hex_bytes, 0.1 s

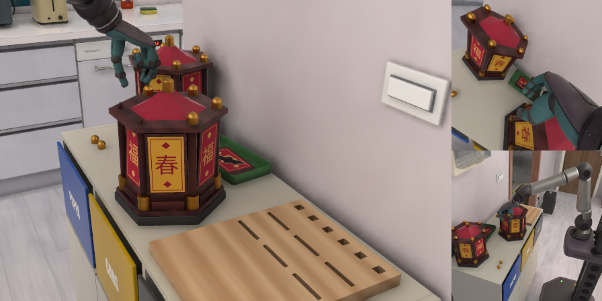R -189 327 1067, 0 100 0, 80 0 60, 33, tips 15 23 125, 24 71 125, 6 70 126, -10 40 66, -21 39 60. Base. Camera 1450, 1 42 91, 100 -2 0

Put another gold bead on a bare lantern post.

8DD7F68D8800800800A99800800800800800800800800800800800800800800800800800800
